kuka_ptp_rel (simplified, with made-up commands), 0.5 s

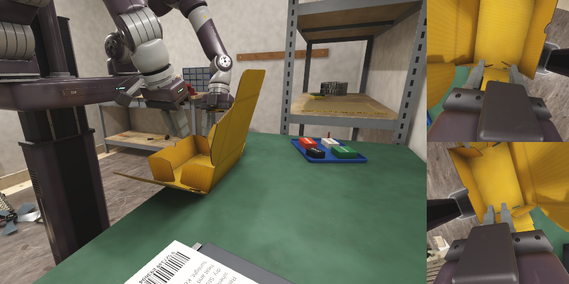R joints -4 49 -4 105 -137 -34 65, 490 -76 996, 4 39 -92, 99 -14 -2, 16. L joints 1 45 20 89 -131 -32 48, 493 106 944, 6 -39 -92, -100 -4 -5, 55. Torso joints 804. Base. Camera 796 -506 1126, -43 85 -29, 90 44 -2

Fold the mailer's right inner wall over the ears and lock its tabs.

R: PTP_REL {A1 8.36, A2 -3.42, A3 2.44, A4 4.91, A5 12.68, A6 1.57, A7 -1.18}
R: GRIP(0.0)
L: GRIP(57.1)
